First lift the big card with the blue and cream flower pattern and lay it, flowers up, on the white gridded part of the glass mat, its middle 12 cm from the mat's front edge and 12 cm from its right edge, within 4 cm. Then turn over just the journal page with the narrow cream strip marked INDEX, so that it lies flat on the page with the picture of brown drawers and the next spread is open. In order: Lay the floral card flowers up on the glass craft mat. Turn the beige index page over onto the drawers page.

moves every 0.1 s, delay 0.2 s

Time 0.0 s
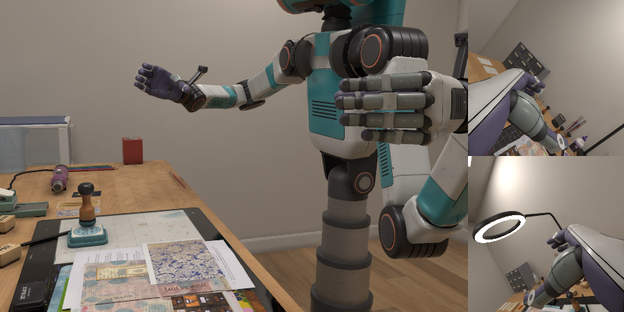C511 R457504517523504403413456478093t515490622i521603619m504605623r487605619l472601598e513518635 L529506371403505522522509597093t515510622i521397619m504395623r487394619l472399598e580570437

hold
R502503495501500502500t500504500i500497501m500496500r500496500l500498501 L497502502499499499500
R504507488502499505500t500507500i500494502m500493500r500493500l500495503 L491506505498498497500
R506513481504499509500t500510500i500491503m500490500r500490500l500493504 L485511508497497494500
R508517476506499512500t500510500i500490503m500489500r500490500l500494503 L481515510496496493500
R509519473506499513500t500511500i500489502m500489500r500489500l501493503 L479516511495495492500
R509521472506499513500t500511500i500489501m500489500r500489500l501492503 L479517512495494492500
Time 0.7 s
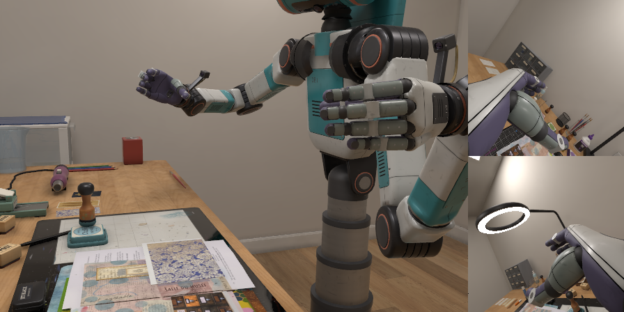C511 R458509511523511403418449475083t515499622i521596621m504597623r488597620l472596602e510522632 L524510374402512518519511597093t515510622i521397619m504395623r487394619l472398598e579571440

R509522472507499513500t500510500i500489501m500489500r500489500l500491503 L479518512495494492500
R509522473507499513500t500507500i500489500m500489500r500489500l500490503 L479518511496495492500e504504519
R508522474506499513500t500506500i500489500m500489500r500489500l500490502 L480519511496495492500e518502514
R509522474506499513500t500505500i500491500m500489500r500489500l500491502 L481520511495495492500e523501512
R508523475507499513500t500506500i500491500m500489500r500489500l500491501 L481520511495495492500e521500510
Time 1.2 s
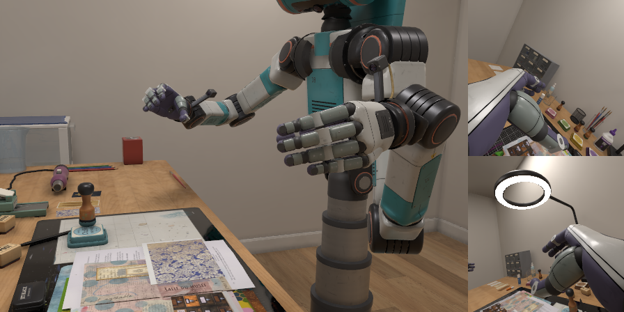C511 R463520497521526406431435467054t515512622i521580623m504581623r488581620l472584606e502530623 L514519379404527507512517598093t515510622i521397619m504395623r487394619l472398598e578574451

R508523475507499513500t500507500i500492500m500489500r500494500l500491501 L481520510495495492500e517499508
R507524475506499513500t500508500i500493500m500494500r500494500l500492500 L481521510495495492500e514498506
R507525476506498513500t500508500i500494500m500496500r500495500l500494500 L482522510496495492500e511498505
R507526476507498513500t500509500l500496500 L483522510496495492500e509499504
R507526477507499513500t500505500 L483523509495495491500e506499503
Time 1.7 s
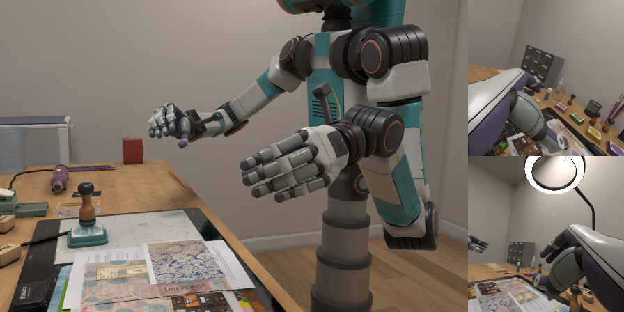C511 R467535482514543411452424456027t515523622i521566623m504565623r488566620l472569608e496537613 L502533385410543494505526597093t515510622i521397619m504395623r487394619l472398598e588574457

R507527478506499513500t500506500 L483523508495495491500e504499502
R506527478506499513500t500507498i500496499m500498499 L484524508495495492500e503499501
R506529479506499513500t500503500i500501500m500500499 L485525508495495492500e503500500
R505529480507499513500i500501500m500501500 L486525508495495492500e502500498
R505528481506499512500m500501500 L488524507496495492500e500500498
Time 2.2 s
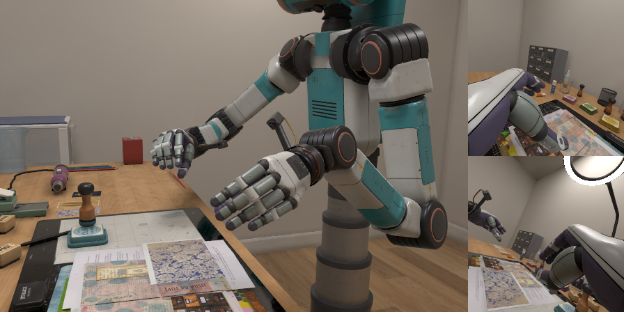C511 R470551469503555417473420446014t515533622i521561622m504562623r488563620l472566608e491542602 L493546389419555481501534594093t515510622i521397619m504395623r487394619l472398598e591574459

R504527483506499511500t500499500 L489524506496495493500e498500499
R504523486505499510500 L491520505496496494500e497500499
R502517490504499508500 L493515504497497495500e497500499
R502511494502500505500 L496509502499498497500e498500499
hold
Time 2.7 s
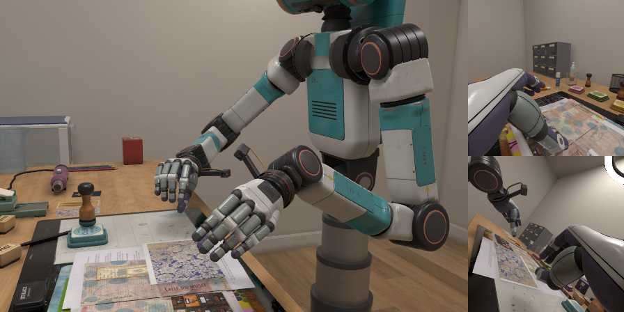C511 R472565460493563423490423437016t515532622i521563623m504563622r488563620l472566608e489546592 L487559393429563469497542591093t515510622i521397619m504395623r487394619l472398598e591574458

hold
hold
R500501500 L499501500
R500508497 L494509503e502499493
R501516493 L488518507e504498485
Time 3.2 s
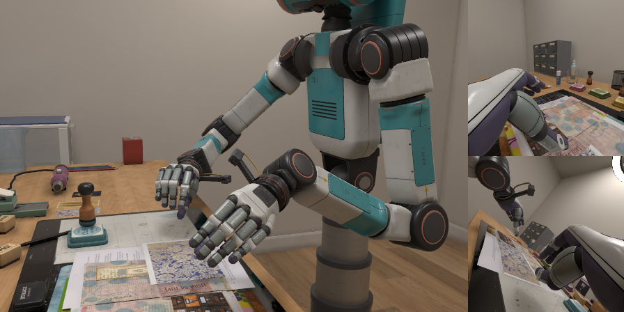C511 R472567459490564424492423436016t515532622i521563623m504563622r488563620l472566608e489548590 L487561393430564468497542591093t515510622i521397619m504395623r487394619l472398598e590574458

R501518492 L490521505499501500500e506497486
R501515493500501500500 L494519503e505498494
R500512495 L498514502e504498497
R499508496 L500509501e504498495
R500504495 L500505500e502499496
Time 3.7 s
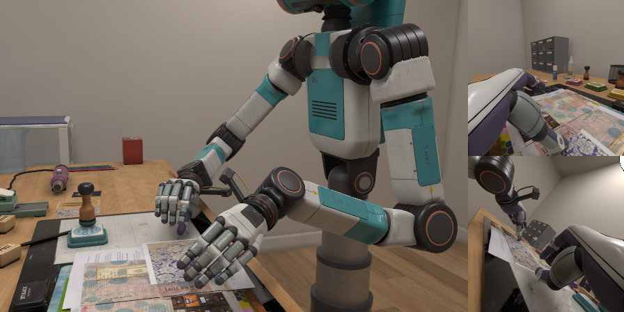C511 R472575456490564424492423436016t515532622i521563623m504563622r488563620l472566608e493553586 L482570395430564468498543590093t515510622i521397619m504395623r487394619l472398598e592573454

R500502494
R499500493
R499499491
R499498490 Lt497502500
R499497490m500499500r500497500l501498500
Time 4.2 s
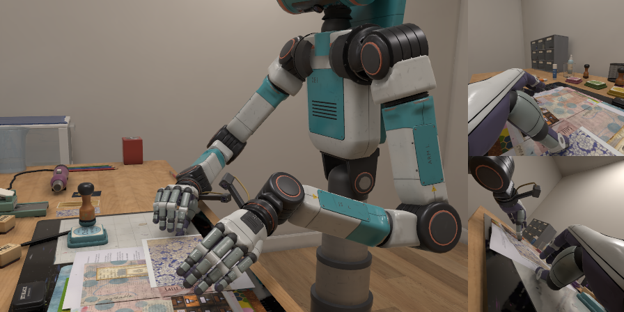C511 R471577452490564424492423436016t515532622i521563623m504563622r488563620l472566608e494555583 L482572395430564468498542591093t517509622i521397619m504395623r487394619l472398598e593573452

R499496491t500501500i500497500m500496501r500494500l500494500 Lt497502499
R499496492r500494500l500494500 Lt496503499
R499498495m500495500r500494500l500494500
R500499497i500497500m500494500r500494500l500494499 Lt496503499
R500499499i500495499m500494500r500495500l500494499 L500500500t495503498
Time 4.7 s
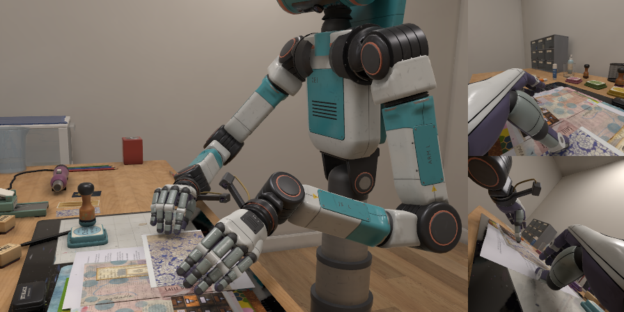C511 R471576448490564424492423436013t515532622i521560622m504560623r488558620l472560608e492554578 L482571395430564469498542591093t517509623i521397619m504395623r487394619l472398598e593573452

Rm500495500 L500499499
R500498500i500495499m500496500l500499500 L500495499t495504498
Rt500502500i500499500m500499500r500499500l500499500 L501491498
Rt501508498i500498500m500498499r500497500l500497499 L502486495500500500500t500501500
Rt501513496i499496499m500497498 L502482493t502498501
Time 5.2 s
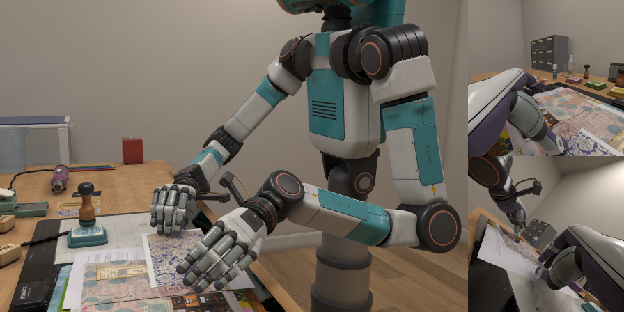C511 R471575447490564424492423436006t515532622i521554621m504553623r488552620l472554607e491554578 L482570395430564468498542591093t512512621i521397619m504395623r487394619l472398598e593573452

Rt501515495i499493498m500495498r500499500l501500500 L503481492t503498501
Rt501512496i499493498m500495498r500498499l500498500 L503483491
Ri500493498m501495498 L503486491e500496486
L502489492
R500499500t500510496r500499500 L501494496
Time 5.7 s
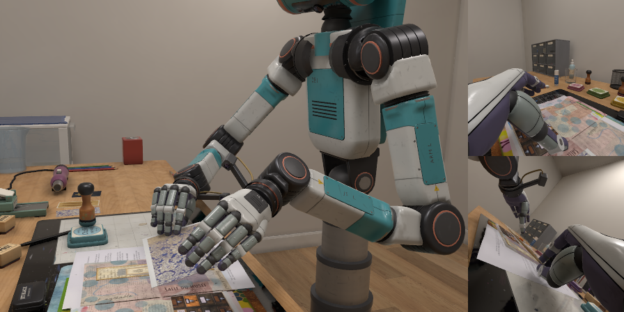C511 R471575447490564424492423437000t516538621i520553621m504551623r488549619l472551606e491554578 L484561391430564468498542591093t515510622i521397619m504395623r487394619l472398598e592572447

hold
hold
hold
R500491501 L504499500
R500480503499500502500 L509498501500499500500
R498465508497500504500 L513497503
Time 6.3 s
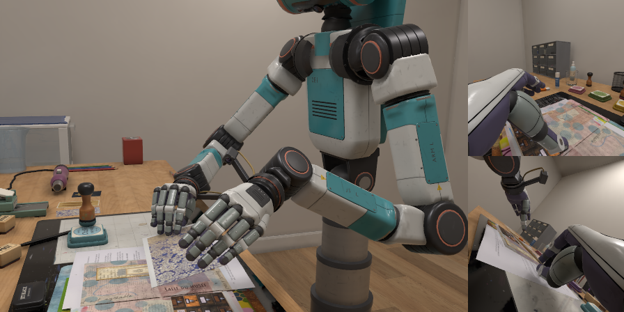C511 R471575447490564424492423437000t516538621i521553621m505551623r487548619l472550606e491554578 L484559389430564468498542591093t515510622i521397619m504395623r487394619l472398598e592571444

R495455514496500504500t500511496m500494498 L515497504500499500500
R491455524496501505500 L515499505500499500500
R488461532496501505500 L515500507500499500500
R484470540496500504500 L515501508500499500500e515498508
R482479545496500503500 L515502508500499500500e515497508
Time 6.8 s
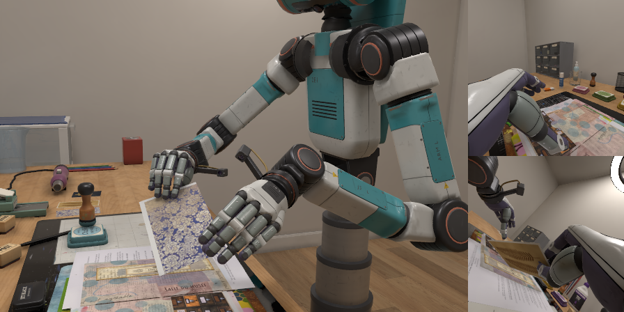C511 R468556453485559421497420441000t515539621i521551620m504550623r487548619l472550606e486546586 L491558390431564467496542591093t515510622i521397619m504395623r487394619l472398598e598570447

R481492548 L514503508500499500500e514498511
R481503549499500501500 L513504508500499500500e513498513
R481515546 L512506508500499500500e512498513
R483525541 L511508508500499500500e512497514
R487533531 L509510506500498500500e510498513
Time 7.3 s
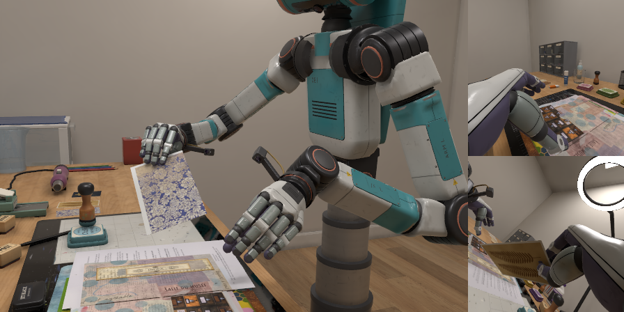C511 R459548478482554418500417445000t515540621i521552620m504549623r487548619l472550606e493540607 L498560395431564466495542591093t515510622i521397619m504395623r487394619l472398598e606569452

R491536521 L507511505e507498512
R494536513504501497500 L504510503
R496532509507501495500 L502508501
R497526507508501495500
R497521505507500495500 L500501500
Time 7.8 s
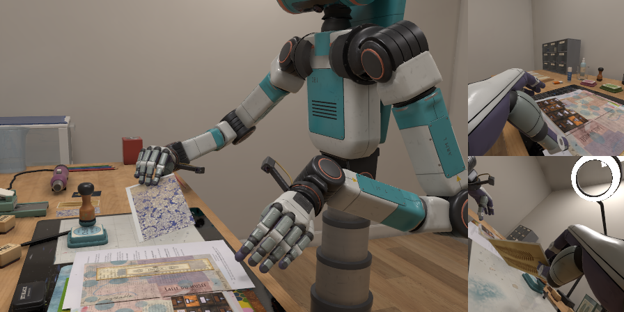C511 R452565494482556419499418443000t515539621i521551620m504550623r487548619l472550606e502543612 L503565398432564465493542590093t515510622i521397619m504395623r487394619l472398598e611568459

R498515503505500494500
R499511502504500495500
R499505501503500497500
hold
hold
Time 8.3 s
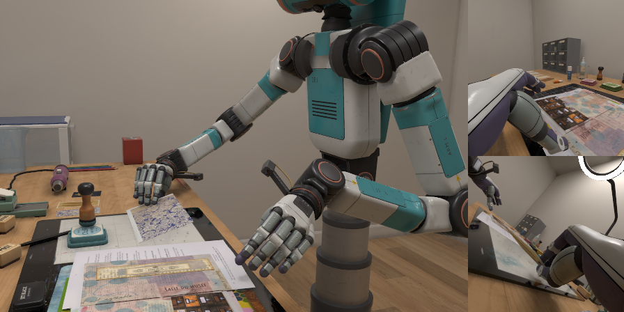C511 R451576496488566425491424435000t516538621i521552620m504550623r487548619l472550606e499541612 L503566398432564465493542590093t515510622i521397619m504395623r487394619l472398598e611568459

hold
R501501500503500500500t500506498i500497499m500498499
R501502500505500500500t500499500i500499500m501500500
R500502498507500499500i500501500m500501500r500501500l500501500
R500501497509500499500m500501500
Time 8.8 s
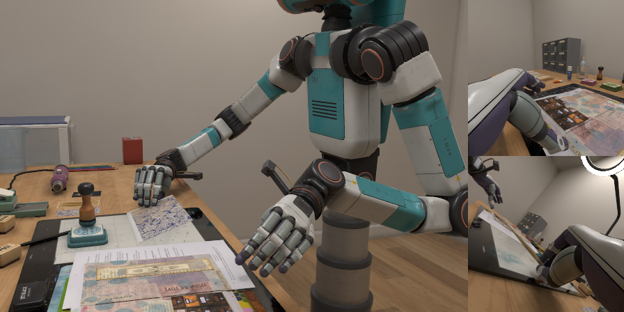C511 R451576496489568427490427433000t516537622i521552620m504550623r487548619l472550606e498540612 L503566398432564465493542590093t515510622i521397619m504395623r487394619l472398598e611568459

R499499496511500499500t500501499i500501500r500502500l500502500
R500498496512500498500i500501500m500501499r500502500
R500498497513500498500t500498499i500505501m500505499r500506500l500505501
R499498498513500498500t499495499i499511502m500514500r500512500l500511501
R499498500513500498500t499490499i499515502m500516499r500514500l499516501
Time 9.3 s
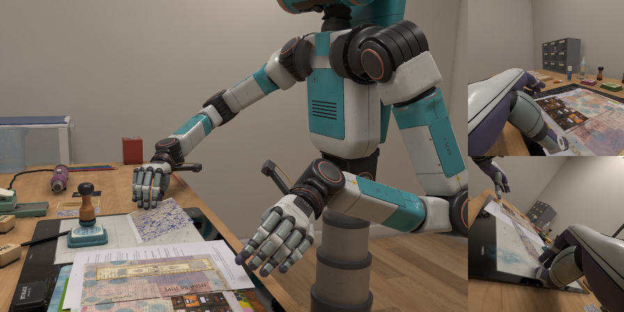C511 R451577495491580441488440421007t516532622i521555621m504553623r487550619l472551607e489528612 L503566398432564465493542590093t515510622i521397619m504395623r487394619l472398598e611568459

R499498503512500498500t499488500i499515501m500515500r500516500l500515501
R498498507511500499500t500492500i500508500m500507499l500510500
R498497510510500499500i501502499m500503500r500507500l501507500
R500486509507499499500i501499500
R502474502504499499500t500501500
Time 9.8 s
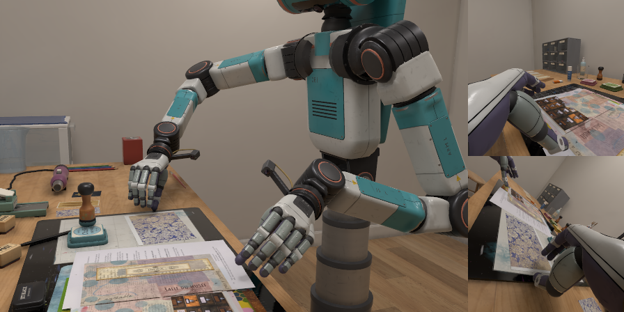C511 R450577497494591460486459410036t515521621i520573623m504571623r487570619l472571608e475505607 L503566398432564465493542590093t515510622i521397619m504395623r487394619l472398598e611568459

R507474484503499500500t500502500i500499500
R510482465503500500500t500503500
R512492456503500499500t500503500
R513499454503499499500e481478443
R514504455503499500500e485483441
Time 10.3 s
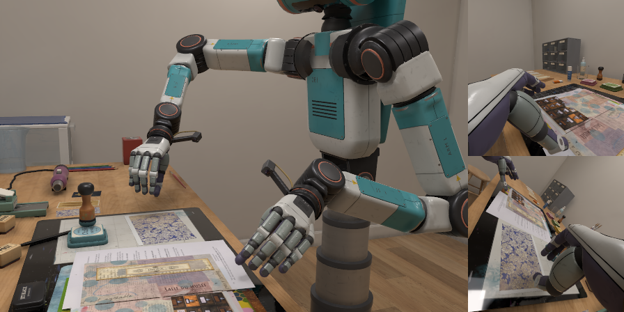C511 R453567489495594467486466407034t515522621i521571623m504571623r487571619l472573608e468486597 L503566398432564465493542590093t515510622i521397619m504395623r487394619l472398598e611568459

R513506454503500500500e490489442
R514509455503500500500e494496443 Le500501500
R514512456503500500500
R513515460503499500500
R511512464502499500500
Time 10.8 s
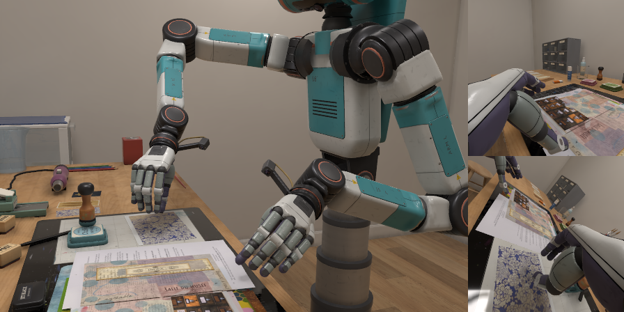C511 R460570465496596472487472405032t515524621i521571623m504571623r487571619l472573608e460478566 L503567398432564465493542590093t515510622i521397619m504395623r487394619l472398598e611567460

R509512472501500500500
R506509480501500500500
R503505489
hold
hold
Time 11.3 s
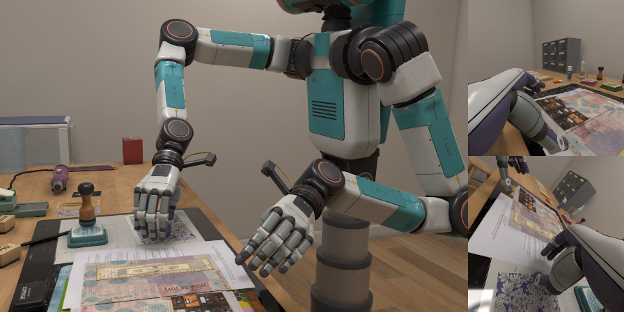C511 R465577449497597476487476404032t515524621i521571623m504571623r487571619l472573608e461481544 L503566398432564465493542590093t515510622i521397619m504395623r487394619l472398598e611568459

hold
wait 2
Rt504502501i500504500
Rt528516499i501521499m499513503r500505501l500501500
Rt547535487i503547488m499540500r498525500l497509498
Rt546553470i505558475m500564485r497545492l492527491
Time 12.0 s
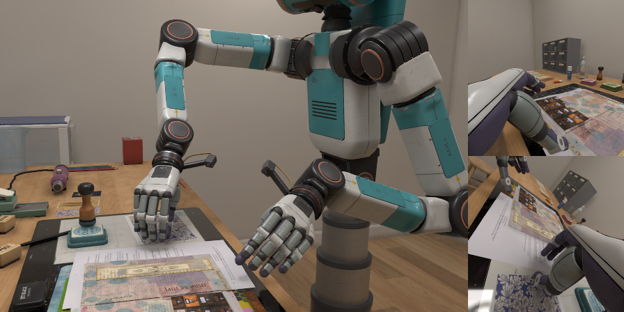C511 R465577449497597476487476404032t516524622i521572623m504571623r487571619l472573608e461482543 L503566398432564465493542590093t515510622i521397619m504395623r487394619l472398598e611568459

Rt521560458i504546473m501560475r496555480l489539480
Rt494551461m501533481r497545474l492533479
Rt485530477m500512491
Rt488511493i501501499m500501499r499509491
Rt496497506i501493507m500483511r500495505l500501500
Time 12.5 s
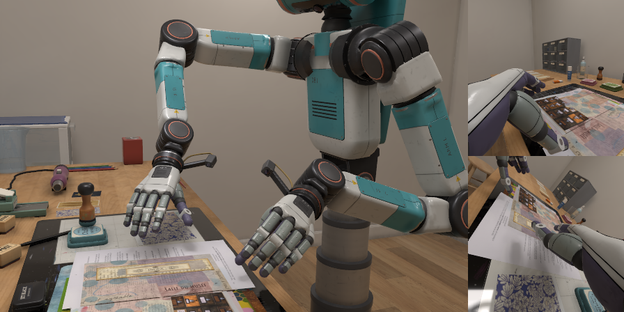C511 R465577449497597476487476404032t569592581i526637597m504642605r483630604l462611591e461482543 L503566398432564465493542590093t515510622i521397619m504395623r487394619l472398598e611568459

Rt494488514i503489510m500430518r502455524l501486511
Rt487481518i502477517m501396487r506408509l509445516
Rt478480514i502482513m501409459r508400471l517420492
Rt482486509m501452452r508432451l516431468
Rt489494501i500493504r504474460l513465467
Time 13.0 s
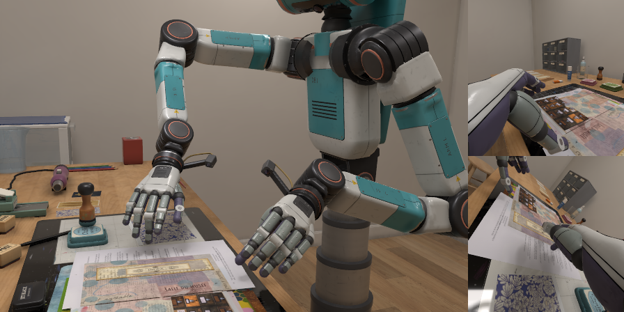C511 R465577449497597476487476404000t551593587i529626606m504577622r484594618l464598598e461482543 L503566398432564465493542590093t515510622i521397619m504395623r487394619l472398598e611568459

Rt497497500i499495502m500497491l506492483
Rt499498501m500499497r500499497l502499495
R501504500t500498501i500498501r500500498l501499497e499507503 L500504500e502498497
R501513501t500499500e498518504 L500513500e504498497
R500517501l501500497e498521504 L500517500e503499501
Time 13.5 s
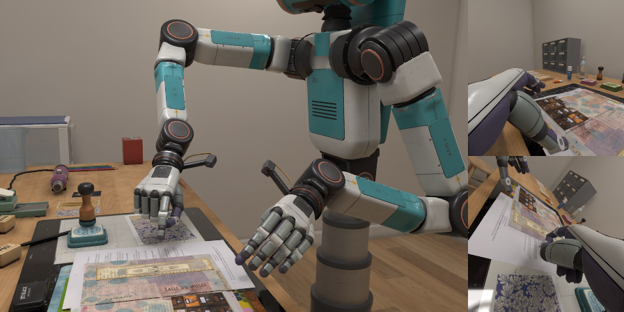C511 R465577449497597476487476404000t533579594i529611615m505529575r492526570l480530569e461482543 L503566398432564465493542590093t515510622i521397619m504395623r487394619l472398598e611568459

R500515500l501500497e499517501 L500514501e501500504
R501510499e500511499 L500508501e500500503
R501507498e501508497
R500504497l501500499e501505496
R501502496e501502496
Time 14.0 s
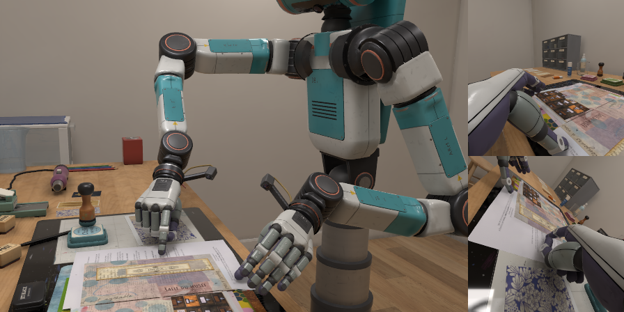C511 R465584449497597476487476404000t533578594i529610616m505529574r492526568l481529565e461490545 L503573398432564465493542590093t515510622i521397619m504395623r487394619l472398598e612568460

R502501494500500500500e501503495
R503501494499500500500
R503500495497500501500
R501499496493500501500
R501498496488500501500
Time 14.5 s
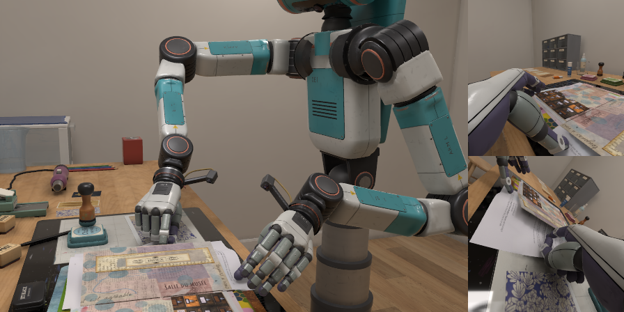C511 R466585446497597474487474404000t533578594i529611615m505529574r492526568l481529564e461493544 L503573398432564465493542591093t516510622i521397619m504395623r487394619l472398598e612567460

R500497497485500502500 Lt498500500
R501495496484500502500
R501493493484500502500
R501492491484500502500 L501494497500499500500t498501500
R502490488483500502500 L503484493500498500500
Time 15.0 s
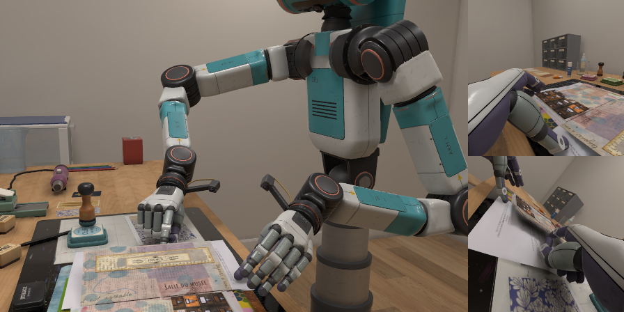C511 R466583443494589454488454412000t533578594i529610616m505529574r492526568l481529564e463513557 L503573398432564465493542591093t516510622i521397619m504395623r487394619l472398598e612567460

R502488485484500502500 L507475485499497500500t500501500
R503486482487501502500 L511471476499496500500t501500500e500497477
R505483477489501501500 L514472468500495500500t501499500e501495471
R507481473490500501500 L516475463500495500500e502493472
R508480469491500501500 L516478462500495500500e503492474
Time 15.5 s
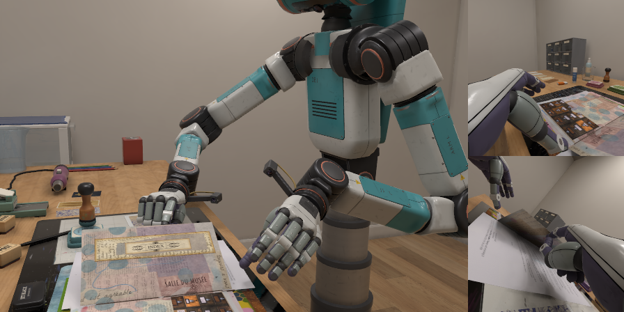C511 R467577435491572432491431428000t533578594i529610616m505529574r492526568l481529564e476540564 L505564391434564462489543590093t514511622i521397619m504395623r487394619l472398598e611567454

R510480464493500501500 L517480462500495500500e503491475
R511483459495500501500 L517482460500495500500e503490476
R511487456496500501500 L517483460500495500500e503490477
R512494456 L517484462500496500500e503490478
R512500458 L516485464499496500500e502490481
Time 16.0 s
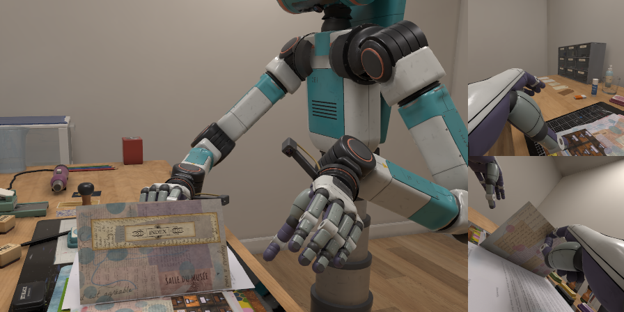C511 R471567416490562422492421439000t533578594i529610616m505529574r492526568l481529564e485550549 L514552370437564456481542589093t515510622i521397619m504395623r487394619l472398598e613562439

R511505462 L514488469499496500500e501491484
R509510469501501500500 L511491476500497500500
R507505482502501500500 L507494485500498500500
R504491498
R503481515501500500500 L500498500
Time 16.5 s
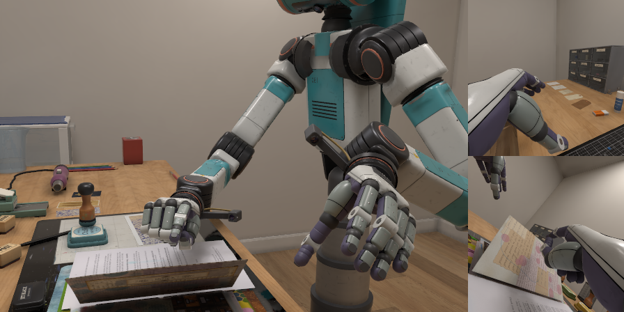C511 R476568394490561421492421440000t533578594i529610616m505529574r492526568l481529564e498553526 L522545352440564452475542587093t515510622i521397619m504395623r487394619l472398598e614557429

R505478530e450466532
R507481539502500499500e457469538
R509484542503500499500e467474538
R509486543503499500500e474478538
R509486543502499500500e479480538
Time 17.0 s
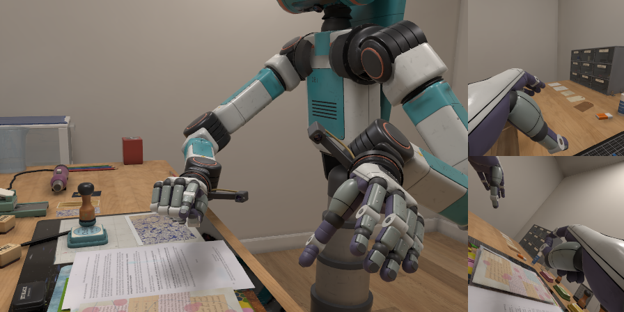C511 R479559404489563423491422438000t533578594i529610616m505529574r492526568l481529564e479539536 L523544350441564451474542587093t515510622i521397619m504395623r487394619l472398598e614556428

R509488542502499499500e484483536
R508489539e488485534
R507491533501500500500e492488529
R506493526
R504495516501499500500
